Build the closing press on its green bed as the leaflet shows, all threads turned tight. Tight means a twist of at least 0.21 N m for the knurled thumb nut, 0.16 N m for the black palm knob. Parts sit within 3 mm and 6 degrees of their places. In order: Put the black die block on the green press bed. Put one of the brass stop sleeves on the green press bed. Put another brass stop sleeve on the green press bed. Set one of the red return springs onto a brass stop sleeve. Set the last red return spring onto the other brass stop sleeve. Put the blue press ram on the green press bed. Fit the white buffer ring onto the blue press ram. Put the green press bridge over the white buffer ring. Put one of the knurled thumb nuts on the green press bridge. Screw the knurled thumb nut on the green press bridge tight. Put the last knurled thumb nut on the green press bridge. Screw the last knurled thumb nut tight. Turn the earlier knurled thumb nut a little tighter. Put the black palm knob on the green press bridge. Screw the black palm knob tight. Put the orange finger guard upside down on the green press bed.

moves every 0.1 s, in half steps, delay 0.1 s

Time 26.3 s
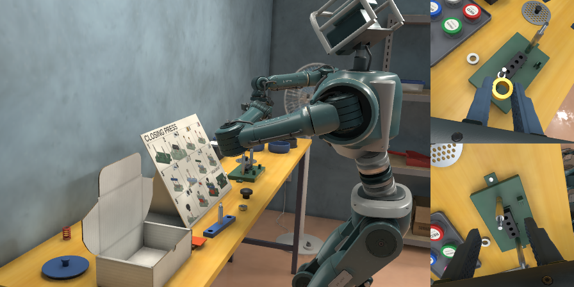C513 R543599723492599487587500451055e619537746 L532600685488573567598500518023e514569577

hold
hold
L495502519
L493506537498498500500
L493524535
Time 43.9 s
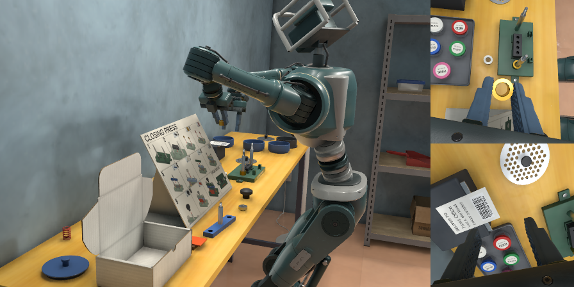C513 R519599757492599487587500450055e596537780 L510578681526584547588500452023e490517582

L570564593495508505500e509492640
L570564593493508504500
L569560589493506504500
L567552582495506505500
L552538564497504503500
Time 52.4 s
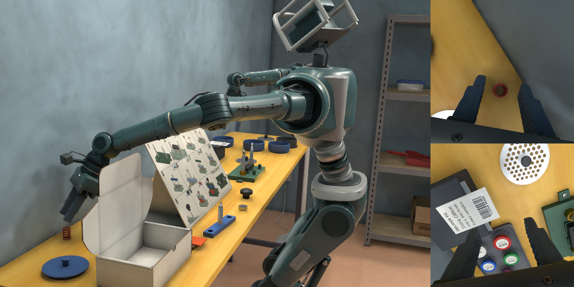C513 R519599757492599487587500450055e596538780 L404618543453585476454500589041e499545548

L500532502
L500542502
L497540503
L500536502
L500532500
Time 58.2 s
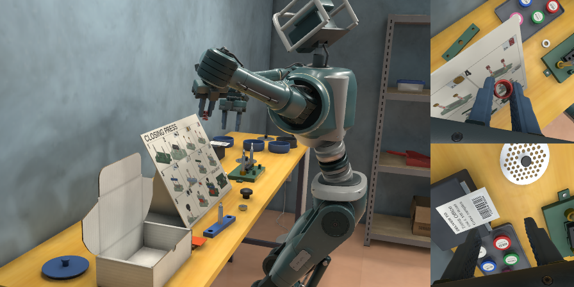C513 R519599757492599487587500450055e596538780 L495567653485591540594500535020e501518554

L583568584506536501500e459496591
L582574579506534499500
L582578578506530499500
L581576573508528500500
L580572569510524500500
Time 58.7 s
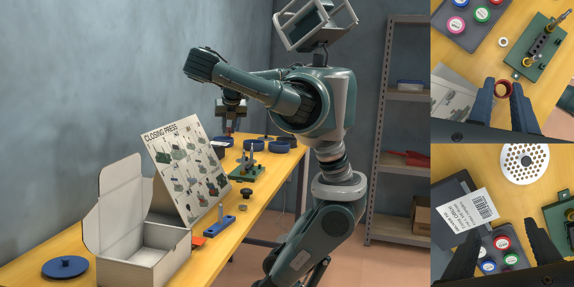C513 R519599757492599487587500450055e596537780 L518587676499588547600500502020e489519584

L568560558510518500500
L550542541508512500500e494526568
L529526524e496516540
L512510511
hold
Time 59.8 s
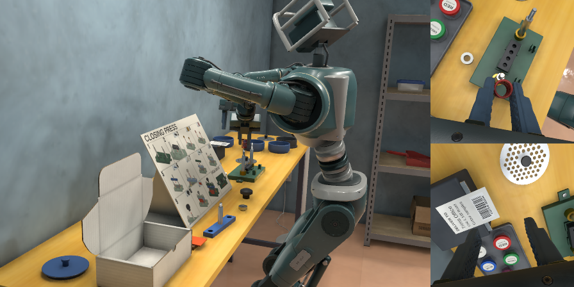C513 R519599757492599487587500450055e596537780 L530598689503586551600501492020e486527605

L501554513
L499548504
L500548500e496532507
L500560500e496538509
L500564500
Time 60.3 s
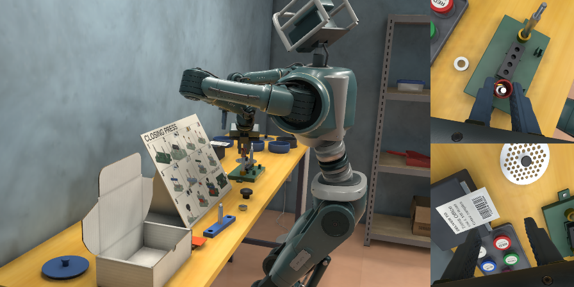C513 R519599757492599487587500450055e596538780 L530609692503586551600501492020e485535608

L500558500
L500542502
hold
hold
L500500500
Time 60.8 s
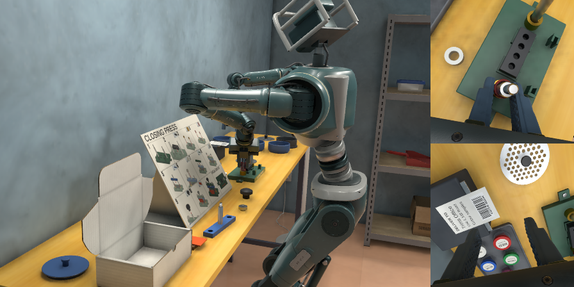C513 R519599757492599487587500450055e596537780 L530621692503586551600501492020e485545610

hold
R506492493 L500500500500502500518
R519478480
R536456463
R552436447
R563426437 L500488500
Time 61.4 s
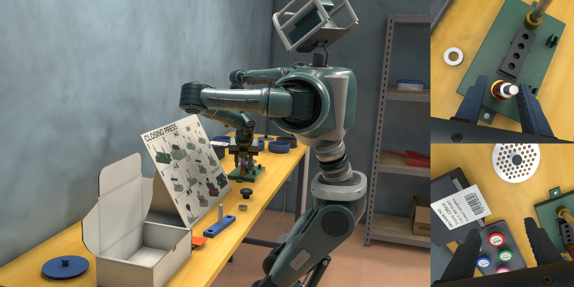C513 R523594753492599487587500450055e599537780 L530621692504586551600501491038e485545610

R566424432 L500470500
R557434442500498498500 L500442500e501450494
R541450457 L500412500e505426489
R525470475500500498500 L491396504502502499500e508416475
R511488488 L473392508506504499500e508426459
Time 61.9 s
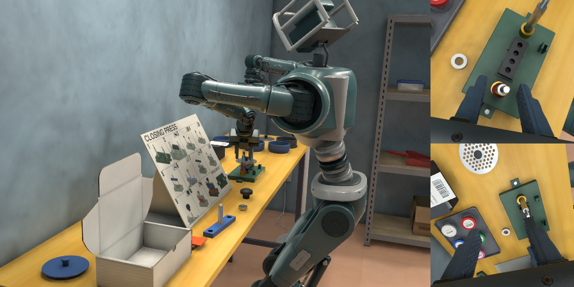C513 R538576737492599487587500451055e606535779 L530607692504586552600501491038e486531607

L450398512511510498500e506442440
L425410519517516498500
L412418524520518495500
L406420522522520495500
L406420522522520495500
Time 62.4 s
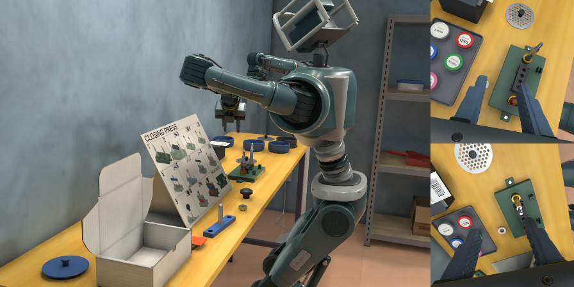C513 R538575736493599487587500451055e606535779 L516584696511579560598500482038e487524593

L408422521520520495500
L412424522520520495500
L417428519518518494500
L432440516515514496500
L454456511511510497500
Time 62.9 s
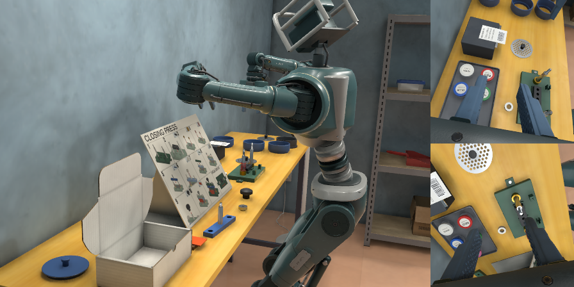C513 R538575736493599487587500451055e606535779 L490562701527566570593499464038e484536589

L471474507507506498500
hold
L498498501
hold
hold
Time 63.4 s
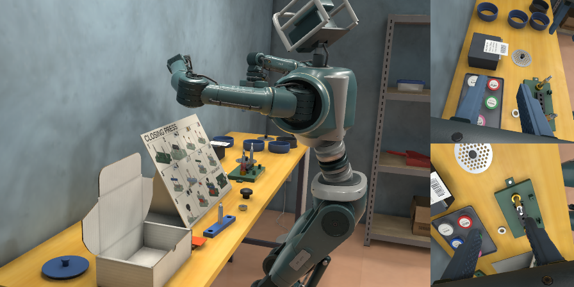C513 R538575736493599487587500451055e606535779 L485558702531562572592500460038e484537591

B500501500
B500503500
B500507500
B499511500
B499515500
B500518500
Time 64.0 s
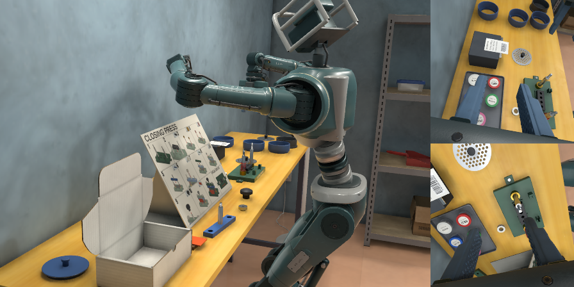C513 R538575734493599487587500451055e605535777 L485558700531562572592500461038e483537588

B500521500
B500524500
B500527500
B500529500
B500532500
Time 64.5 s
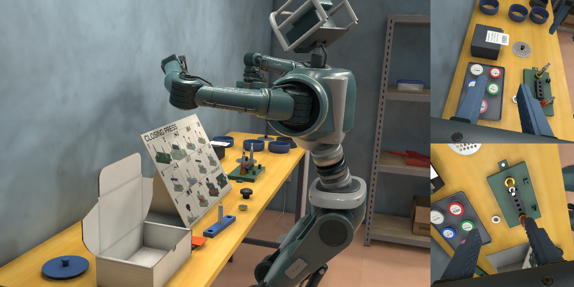C513 R534575723493599487587500451055e602535766 L481558689531562572592500461038e480537578

B500534500
B500537500
B499538500
B499539500
B500539500
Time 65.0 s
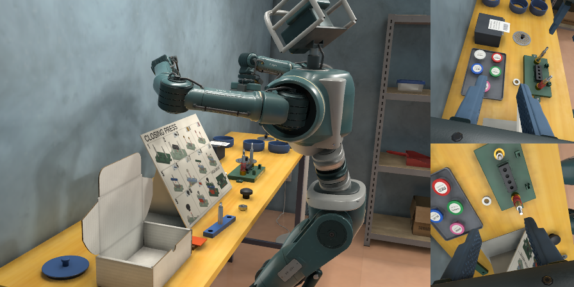C513 R528575706493599487587500451055e596535749 L475558672531562572592500461038e474537560

B500540500
B500541500
B500540500
B500540500
B499539500
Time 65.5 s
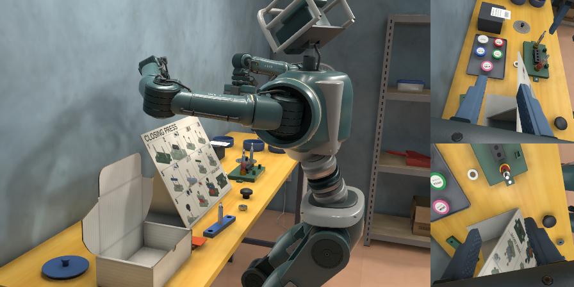C513 R520575684493599487587500451055e587535725 L467558650531562572592500461038e465537537

B499538500
B500537500
B500535500
B500532500
B500530500
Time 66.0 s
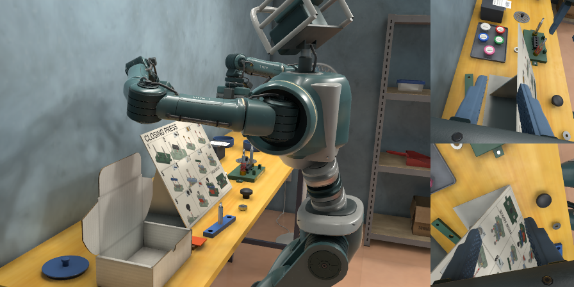C513 R514575667493599487587500451055e582535711 L461558633531562572592500461038e460537522

B500527500
B500525500
B500522500
B500519500
B499515500
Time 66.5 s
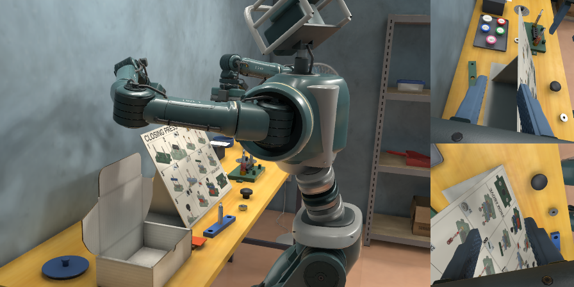C513 R509575653493599487587500451055e577535696 L456558619531562572592500461038e455537507

B500511500
B500508500
hold
hold
hold
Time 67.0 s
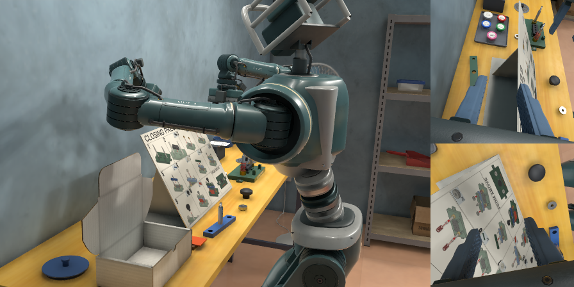C513 R507575649493599487587500451055e575535692 L454558615531562572592500461038e453537504

hold
hold
hold
hold
hold
Le503474495
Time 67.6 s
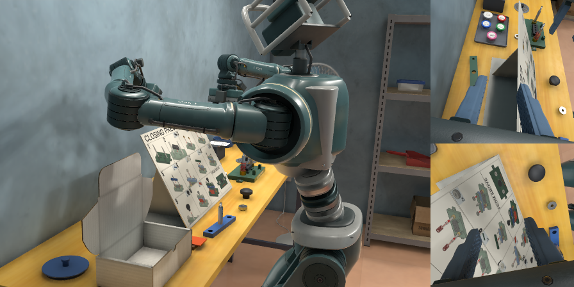C513 R508575649493599487587500451055e575535692 L455558615531562572592500461038e453537504

Le508448492
Le513432497
Le516434500
Le517438504
L500500500e519440507
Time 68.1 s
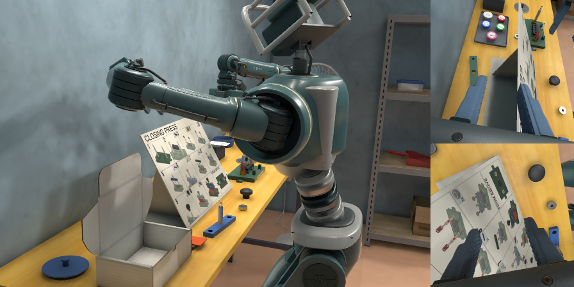C513 R508575649493599487587500451055e575535692 L455558615531562572592499461038e456525503

Le520442511
Le521446513
Le523450516
Le526450519
Le528452521
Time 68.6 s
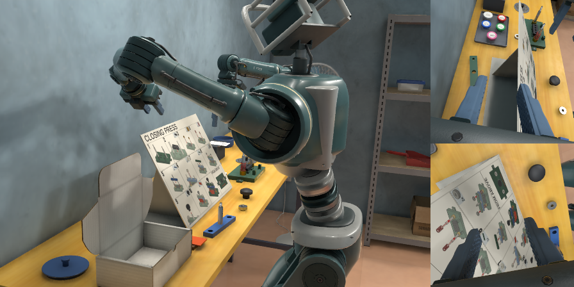C513 R508575649493599487587500451055e575535692 L455558615531562572592499461038e461510506

Le529454526
Le525460523
hold
L500502500
hold
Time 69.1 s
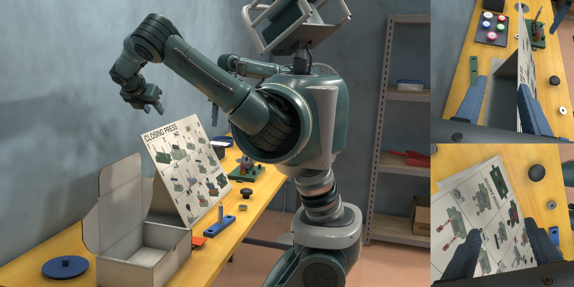C513 R508575649493599487587500451055e575535692 L455557615531562572592499461038e467500511

hold
hold
L487518503500500502500
L472538506498500501500e479536509
L461560507e470552515
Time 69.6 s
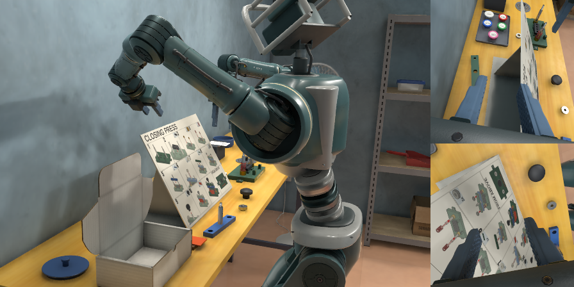C513 R508575649493599487587500451055e575535692 L453560615531562572592500461038e467501511

L457568506e471552518
L462570505500498502500
L468568505500496502500
L477562503500494500500
L482556500500494500500
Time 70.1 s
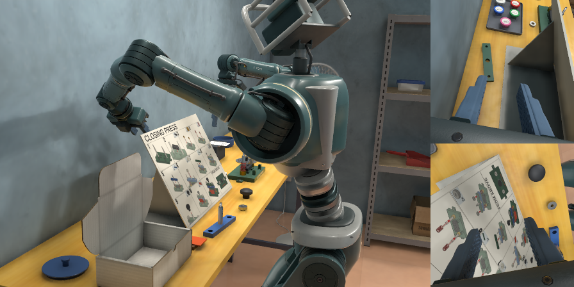C513 R508575649493599487587500451055e575535692 L443577617530563572592500462038e460514515

L486552499500492500500
L490554500502490500500
L494556501502490500500
L496554501500490500500
L496552501500488500500
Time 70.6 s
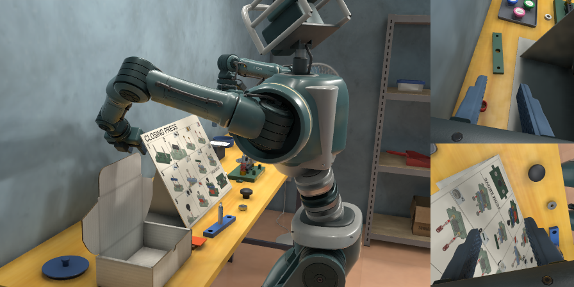C513 R508575649493599487587500451055e576535692 L440592617524563574595500469038e456523515

L495556503498486501500
L492560506498486501500e496526516
L494562509498486501500e498526518
L491560510498486501500
L489554512496488501500
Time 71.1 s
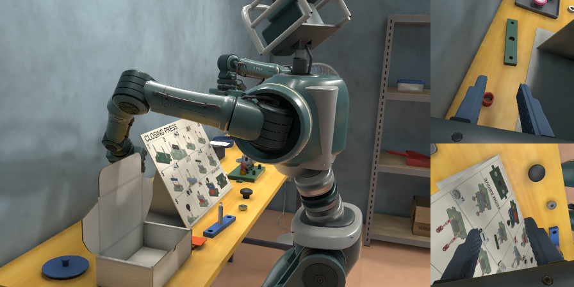C513 R508575649493599487587500451055e575535692 L439607618514564575598500481038e455530518

L487548513496490501500
L489538512496492501500
L492524506498494500500
hold
hold
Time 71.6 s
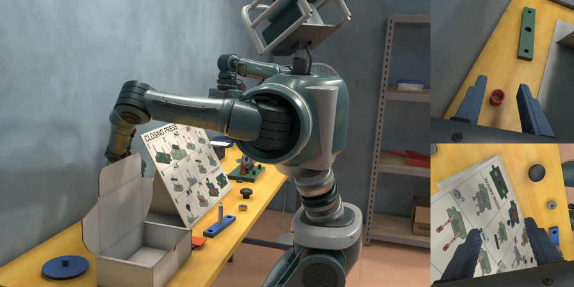C513 R508575649493599487587500451055e575535692 L436617621509566574599500488038e455537523

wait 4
L500500502
hold
hold
hold
L502514500
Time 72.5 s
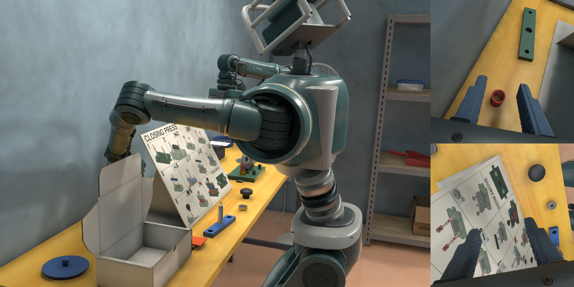C513 R508575649493599487587500451055e575535692 L436617621509566575599500488038e455537523

L501530502
L501542502
L501542502
L502538500
L500532500
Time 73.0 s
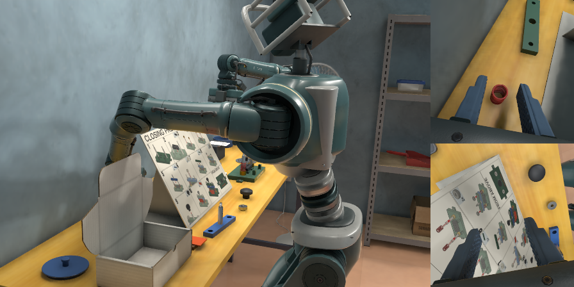C513 R508575649493599487587500451055e575535692 L437624621509566574599500488038e455544524

L498520500
hold
hold
hold
L500500500500500500462
hold
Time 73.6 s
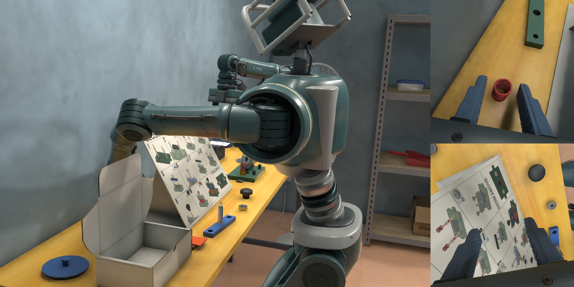C513 R508575649493599487587500451055e575535692 L436629621509566575599500488038e455548525

hold
hold
hold
hold
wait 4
L500490500
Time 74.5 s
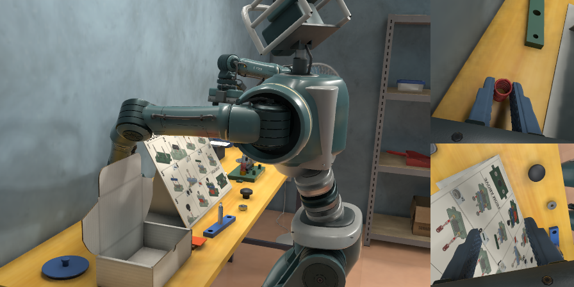C513 R508575649493599487587500451055e575535692 L436629621509566575599500488020e455548525

L502472499
L503456497500502500500
L507450496502506500500
L512446495502510499500
L514444493502514499500
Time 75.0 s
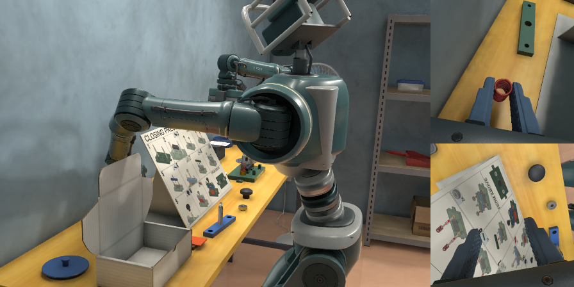C513 R508575649493599487587500451055e575535692 L438620620511565575599500485020e454541523

L510440492504514499500e503456486
L510438494504512499500e503460488
L507434496502510500500
L507434496500510500500
L505436497500510500500
